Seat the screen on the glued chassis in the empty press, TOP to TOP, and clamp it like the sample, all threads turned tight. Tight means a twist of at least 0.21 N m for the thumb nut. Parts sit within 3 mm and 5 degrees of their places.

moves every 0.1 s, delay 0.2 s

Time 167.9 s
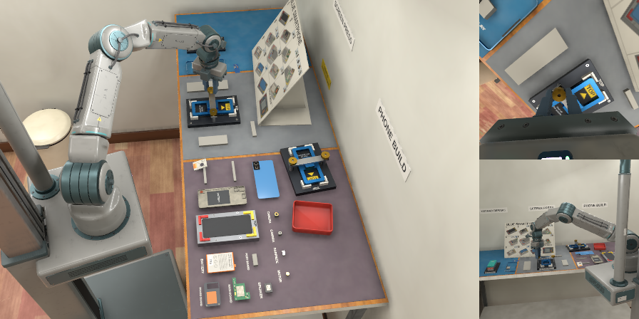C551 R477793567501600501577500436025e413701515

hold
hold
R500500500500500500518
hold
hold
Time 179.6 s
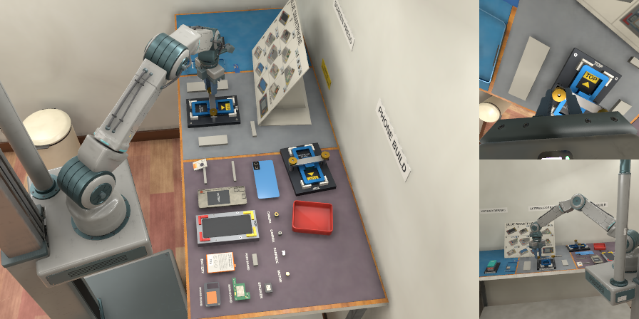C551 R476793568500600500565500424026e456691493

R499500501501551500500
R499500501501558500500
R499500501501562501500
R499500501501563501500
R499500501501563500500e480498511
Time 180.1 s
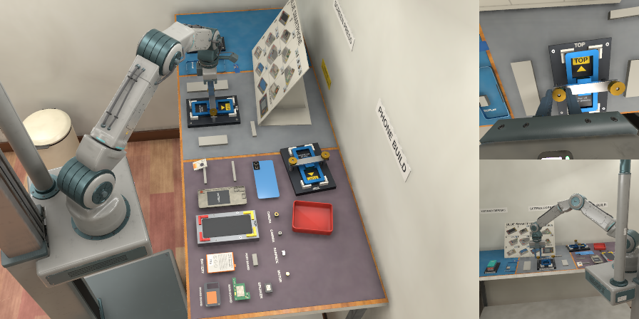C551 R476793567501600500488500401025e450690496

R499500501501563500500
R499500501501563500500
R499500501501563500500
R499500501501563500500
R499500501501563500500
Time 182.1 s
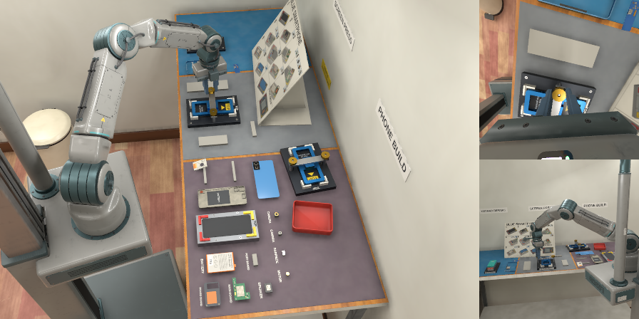C551 R477793567500600501599500511025e418697513

R500501500500561501500e487513507
R500501500500556501500
R500501500500546501500
R500501500500528501500
R500501500500513500500
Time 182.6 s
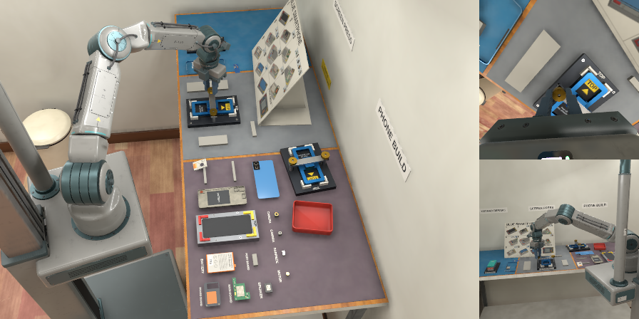C551 R477793567500600501569500428026e412703516

R500501499500504500500
hold
R499501500500501500524
hold
R500500499
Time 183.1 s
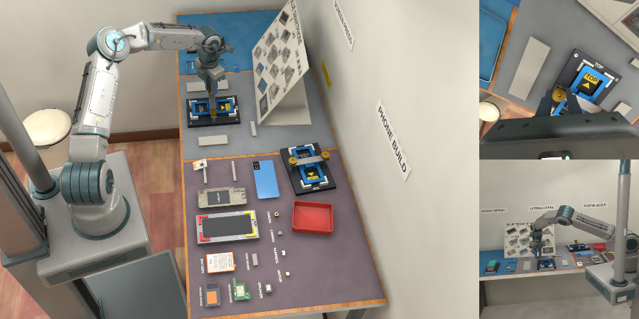C551 R477793567501600501565500424050e412703516

hold
R501499499
R500497500
R500492499500499500500
R498481495500493500500
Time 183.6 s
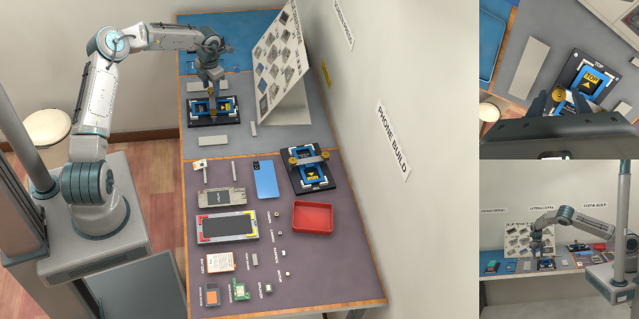C551 R477793567501600501565500424050e412703516

R495470490500485500500
R490460482500473500500
R487456475500462500500e488458476
R487456474500458500500
R489459478500460500500
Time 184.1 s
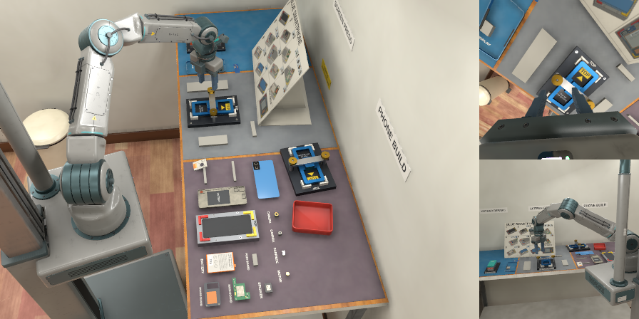C551 R474778561500600501587500451050e408689509

R492468485499472500500
R496478492499484500500
R499490497
R500497499500498500500
hold
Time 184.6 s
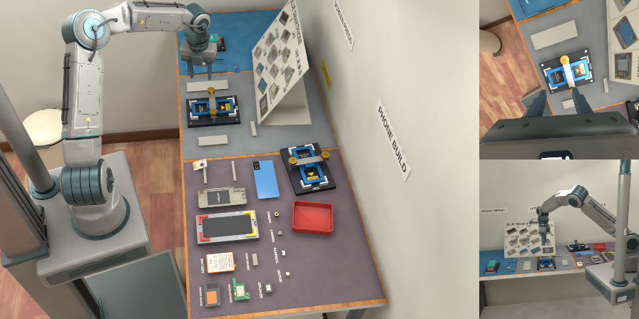C551 R470763554500600501600500492050e407677499

hold
hold
hold
hold
hold
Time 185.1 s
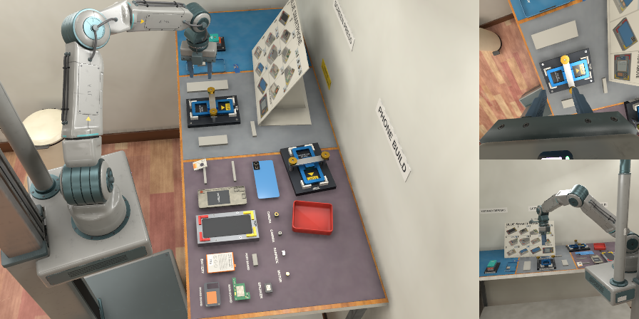C551 R470763554500600501600500492050e406677499

hold
hold
hold
hold
hold
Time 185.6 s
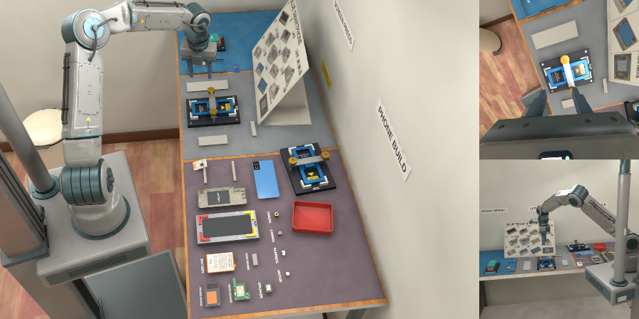C551 R470763554500600501600500492050e406677499

done
